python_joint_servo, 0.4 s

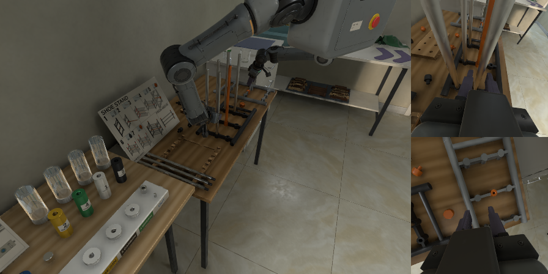R joints 23 14 -25 64 -21 -59 18, 597 -218 138, 36 -5 -93, 38 -90 19, 40. L joints 38 59 -111 89 24 19 49, 362 220 153, 44 -75 -49, -86 -50 0, 30. Torso joints 624. Base. Camera -514 846 862, 66 -42 -62, -54 -84 0
right.servo_j([0.394, 0.240, -0.439, 1.115, -0.362, -1.024, 0.311])
right.gripper.move(0.040)
left.servo_j([0.665, 1.027, -1.937, 1.547, 0.413, 0.332, 0.849])
left.gripper.move(0.030)
torso.move(0.624)
base.move(0.000, 0.000, 0.000)

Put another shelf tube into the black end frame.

right.servo_j([0.394, 0.240, -0.438, 1.116, -0.363, -1.026, 0.312])
left.servo_j([0.718, 1.107, -1.986, 1.558, 0.292, 0.380, 1.018])
left.gripper.move(0.022)
